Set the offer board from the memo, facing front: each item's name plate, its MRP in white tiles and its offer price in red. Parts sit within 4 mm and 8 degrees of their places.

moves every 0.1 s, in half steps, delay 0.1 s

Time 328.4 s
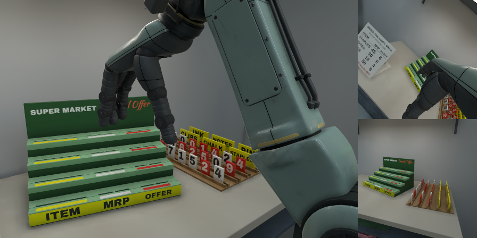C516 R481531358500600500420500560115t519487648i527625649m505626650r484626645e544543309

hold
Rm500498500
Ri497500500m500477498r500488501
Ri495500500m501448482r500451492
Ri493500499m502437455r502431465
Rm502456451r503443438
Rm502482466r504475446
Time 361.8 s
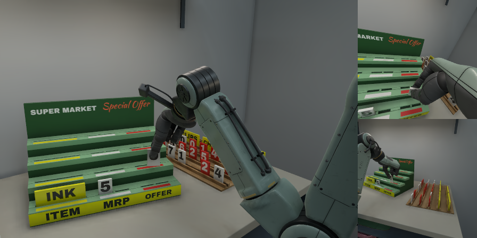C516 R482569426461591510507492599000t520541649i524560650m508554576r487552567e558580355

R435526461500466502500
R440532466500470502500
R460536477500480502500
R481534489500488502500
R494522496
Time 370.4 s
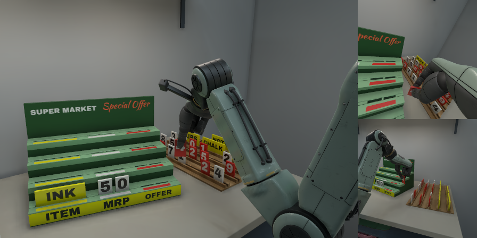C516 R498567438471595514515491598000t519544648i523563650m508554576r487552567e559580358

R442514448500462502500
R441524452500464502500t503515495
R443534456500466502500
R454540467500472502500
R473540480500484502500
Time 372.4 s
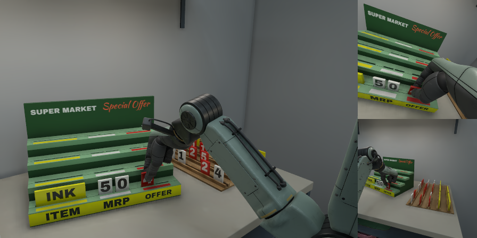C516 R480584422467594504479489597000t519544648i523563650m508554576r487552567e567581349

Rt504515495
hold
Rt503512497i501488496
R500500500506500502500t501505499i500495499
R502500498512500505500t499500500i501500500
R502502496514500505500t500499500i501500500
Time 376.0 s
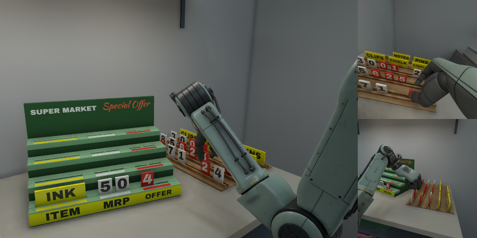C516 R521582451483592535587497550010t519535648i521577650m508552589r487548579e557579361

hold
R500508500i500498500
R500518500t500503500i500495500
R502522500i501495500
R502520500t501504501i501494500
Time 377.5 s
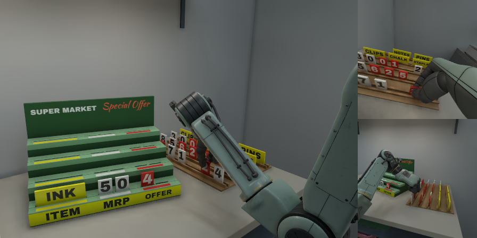C516 R521587451482592535586497551000t519544648i522564650m508552586r487549576e559580359

R489474487500484500500m500500496r500500497
R481480481500474500500m500500496r500500497
R478488474502468500500m500500496r500501497
R478492472502464498500i502485494m500500496r500501497
R476490472502462498500
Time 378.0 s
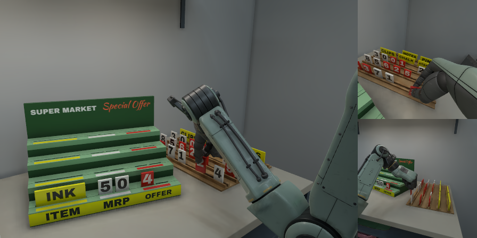C516 R516582446475592531573496568000t519544648i523563650m508552580r487549572e562580356

R476488474500464500500m500501497r500501497
R476488474500464500500
R474488474502464500500
R474488472502462502500m500501499r500502499
R474488474502462502500
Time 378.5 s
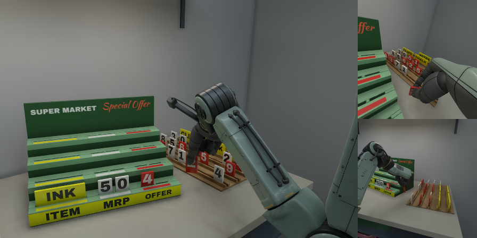C516 R509579438467592522545494589000t519544648i522563650m508553576r487550568e567581350

R474488476502464500500
R470492478500464500500
R465494479500464500500
R463494481502464502500
R463492483502462502500
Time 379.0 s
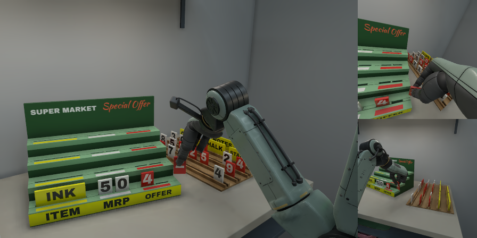C516 R500576431462592510511493599000t519544648i522563650m508554576r487552568e570582348

R463492483502464502500
R465498485502468502500
R469504488502472502500
R480516493500480502500
R490524495500488500500
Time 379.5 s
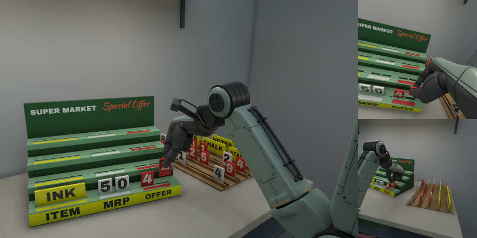C516 R490576427459591500480491598000t519544648i522563650m508554576r487552568e570581349

R496516498
R498506500
hold
hold
R500500500500500502500
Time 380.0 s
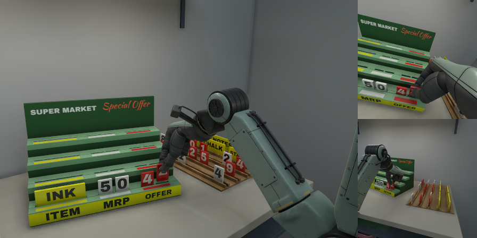C516 R489579426459591498477491597000t519544648i522563650m508554576r487552568e571582347

R500504500498498502500
R500508500496498504500
R498510502498498502500
R500510500
R500510500
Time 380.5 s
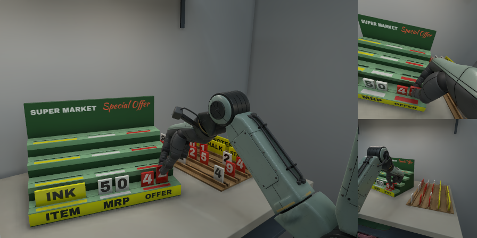C516 R489581426458591496476493597000t519544648i522563650m508554576r487552568e571582347

R500512500
R500512500
R500510500
R500506500
hold
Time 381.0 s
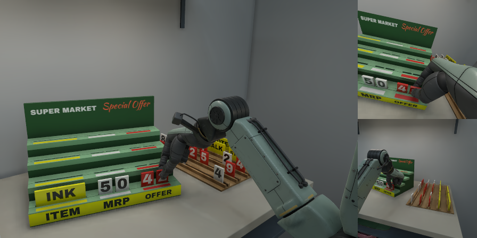C516 R489584426458591496475493597000t519544648i522563650m508554576r487552568e573582345

hold
R500500500506500502500t502512496i502488496
R500500498512500507500t501505499i501496499
R502500496516500507500t500499500i500500499
R502498496516500507500i500500499
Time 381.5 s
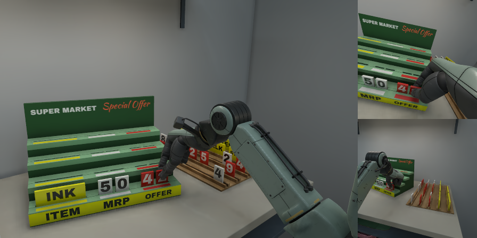C516 R489584426455589501476486596000t520544649i522565651m508554576r487552568e575582343

R502498498510500505500t500499500
R500496500506500502500t500499500i500501500
R500488500t500498500i500502500
R502478502500502500500t500494500i499508500m500500502r500499503
R507466513500506498500t500491500i498511500m500497505r500498506
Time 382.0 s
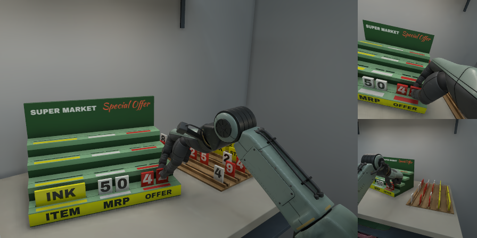C516 R489582426453588508476479595000t519541649i522567650m508554576r487552568e579581339

R514458529498514498500t501494500i499509500m500499508r500499506
R523464550498524496500t500499500m500500505r500499506
R529474568499532492500i500501500m500500503r500499505
R530484578497534492500m499500503r500498505
R528490584497536492500
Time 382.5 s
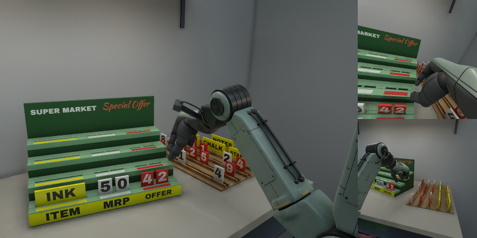C516 R495573439458590515495481598010t519535649i521577650m508552584r487549577e571582348

R524496588497538492500m500500503
R518500589495536492500m500500503
R516502591495536492500
R513502593495538492500m500501502
R513504595495538492500m500501502
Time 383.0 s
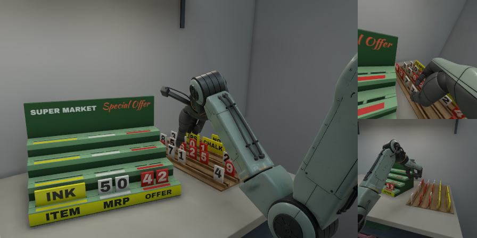C516 R502572464471593523528485595010t519535649i521577650m508552588r487548580e557578365

R511504595495536492500
R513506595494536494500
R513506595494536494500
R513508593494536496500
R512508589494534496500
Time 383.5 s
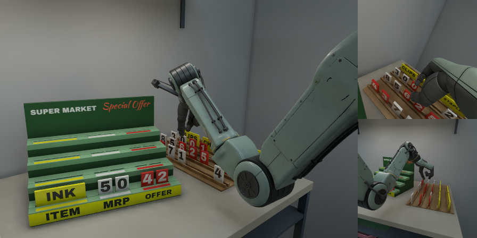C516 R506574490485596524558489581010t519535649i521577650m508553590r487548580e544568386

R512506583494532496500
R513504577494528498500
R511506569494526498500
R510508561496522498500
R508510555496520498500
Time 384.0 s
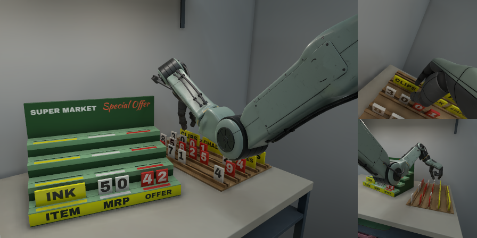C516 R509576511494598520578492562010t519535649i521577650m508553590r487548580e535551406

R506512551496518500500
R505518540498514500500
R506528527498510500500
R503522512500506500500
R500508504
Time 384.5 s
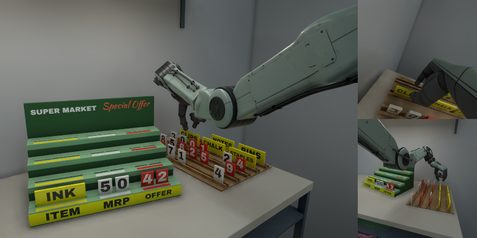C516 R511581522498598518586493551010t519535649i521577650m508553590r487548580e531536418

R498500500500500500500
hold
hold
R500510500t500501500
R502520500t500505500i500496500
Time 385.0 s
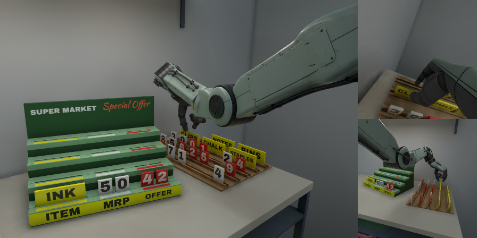C516 R511581522498598518586493551010t519535649i521577650m508553590r487548580e531535419

R502522500t500505500
R500520500t500505500i500496500
R500518500t500505500i500496500
R500514498t500505500i500496500
R500508500t500505500i501495500
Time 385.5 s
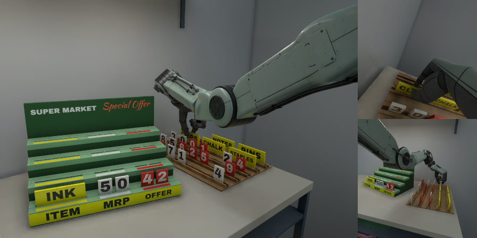C516 R511587522498598518586493551000t519543649i521571650m508553590r487548580e531536418

Rt500505500i501495500
R500500500t500505500i501495500
Rt500504499i500497499m500500499
Rt501509496i501491496m500500497r500500497
R500498498t502514494i503486494m500499496r500500496
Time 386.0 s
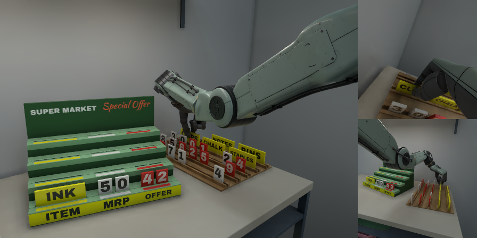C516 R511588522498598518586493551000t519546649i522568651m508553589r487548579e531536418

R500482496500498500500t502514494i503486494m500500496
R499462492500496500500t502515495i502486495m500500496r500500497
R495452480502492500500m500500496r500500497
R492448465502488498500m500500496r500500497
R491448455500486498500m500500496r500501497
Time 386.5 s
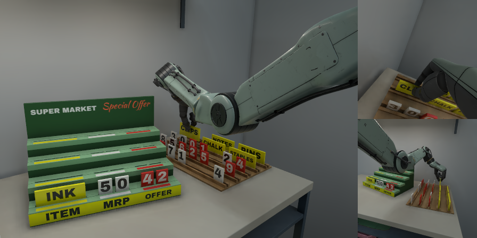C516 R510578518497598519582492556000t519547648i522567650m508553582r487548573e532542414

R490450447500482500500m500500496r500501497
R490456439502480500500
R491458433502478498500m500501497r500501497
R489456427502476498500
R486454419502474500500
